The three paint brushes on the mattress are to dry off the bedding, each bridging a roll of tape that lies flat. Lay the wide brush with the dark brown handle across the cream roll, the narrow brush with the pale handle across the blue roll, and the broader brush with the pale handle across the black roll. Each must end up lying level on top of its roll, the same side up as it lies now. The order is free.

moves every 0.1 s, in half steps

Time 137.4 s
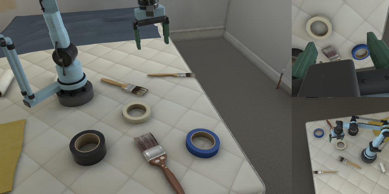C536 R504586445509599494597492522094

R500500500500500500464
R505510510502506501500
R515526527506516502500
R520536539510526503500
R521536542512532503500
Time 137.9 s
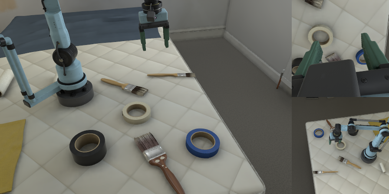C536 R507592451507600498599493508067

R519534541512536501500
R520532539513536500500
R520532539515536500500
R522532540515538500500
R522534540515538498500
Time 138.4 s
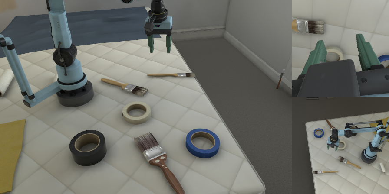C536 R513600462508599508596494474058

R522532538513536498500
R522532538514536496500
R522532538514536496500
R522532538512536495500
R522532538512538493500
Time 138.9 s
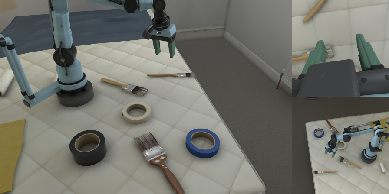C536 R519609472516598515582496443058

R523532536510538493500
R523532536510536493500
R525532536511536491500
R525532536511536491500
R523532534509536490500
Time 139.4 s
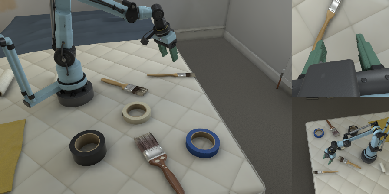C536 R525618481529594517558498418058

R524534532509536490500
R524534532508536488500
R524534532508538488500
R523534530506536487500
R523536528506536487500
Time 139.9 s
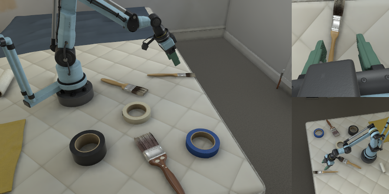C536 R532627489544589511528498404058

R524536526506536487500
R522538523504536487500
R522542519501532488500
R520546516502526492500
R516536511502516494500
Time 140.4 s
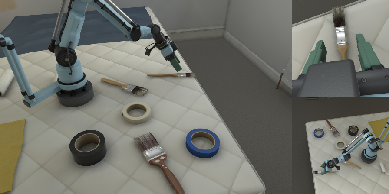C536 R537637494554584501501500400058

hold
hold
R500500500
hold
R507514498
R514534496500502500500
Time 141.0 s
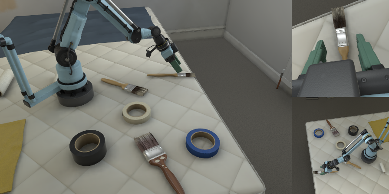C536 R538640495555584499499500400058

R518542497
R520538497500502500500
R515524498
R508510500
hold
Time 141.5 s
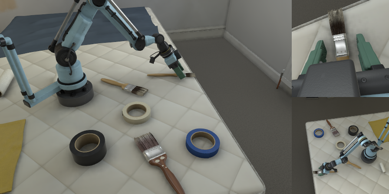C536 R542648494555584499497500400058

hold
R498500499500500500460
R498500499500500500460
R500500500500500500460
hold
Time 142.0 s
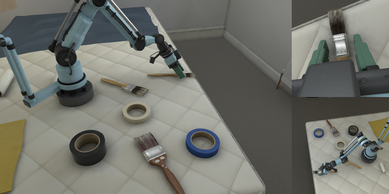C536 R542648494555584499497500400042

R500500500500500500460
R500500500500500500466
hold
R501482498
R502456494
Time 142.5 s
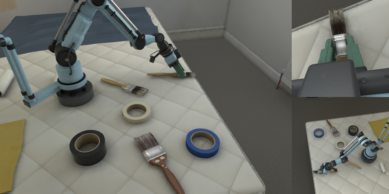C536 R542645494555584499497500400025

R503440474500504500500
R506438443500508500500
R508450417500510500500
R510466401500510500500
R510480395500510500500
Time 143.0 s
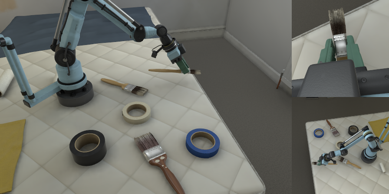C536 R544633475554584495490500400025

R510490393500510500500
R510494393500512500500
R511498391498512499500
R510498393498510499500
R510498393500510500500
